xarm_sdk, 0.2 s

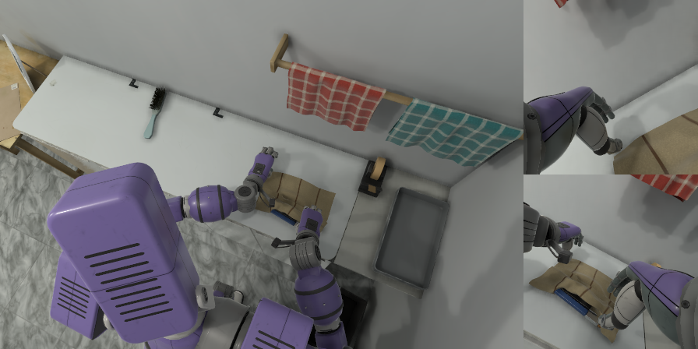R 388 -135 887, 9 16 -98, 100 -1 9, 45, tips 15 17 125, 21 77 126, 4 77 125, -12 78 121. L 567 48 834, 50 -1 -87, -86 -8 -50, 40, tips 15 -19 124, 21 -74 125, 4 -75 125, -12 -75 122. Base. Camera 144 -190 1965, 30 21 -93, 39 -92 -8
right.set_servo_cartesian([388.1, -134.8, 887.4, 174.9, -9.4, 90.4])
right.set_gripper_position(399)
right.move_thumb(15.0, 16.8, 124.7)
right.move_index(21.3, 76.8, 125.7)
right.move_middle(4.3, 77.1, 125.4)
right.move_ring(-12.4, 77.7, 121.3)
left.set_servo_cartesian([566.8, 48.2, 833.9, -150.1, -2.7, -86.6])
left.set_gripper_position(356)
left.move_thumb(15.3, -19.0, 124.2)
left.move_index(21.4, -73.8, 125.3)
left.move_middle(4.1, -74.6, 125.4)
left.move_ring(-12.2, -75.0, 121.5)
base.move(0.0, 0.0, 0.0)

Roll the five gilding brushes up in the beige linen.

right.set_servo_cartesian([386.1, -127.3, 882.4, 175.8, -8.6, 89.2])
right.move_thumb(14.9, 17.0, 124.7)
right.move_index(21.3, 76.6, 125.6)
right.move_middle(4.5, 76.8, 125.2)
right.move_ring(-12.4, 77.5, 121.3)
left.set_servo_cartesian([560.6, 45.7, 838.6, -152.2, -2.1, -88.0])
left.set_gripper_position(269)
left.move_thumb(15.3, -24.0, 124.2)
left.move_index(21.4, -68.8, 125.3)
left.move_middle(4.1, -69.6, 125.4)
left.move_ring(-12.2, -70.0, 121.5)
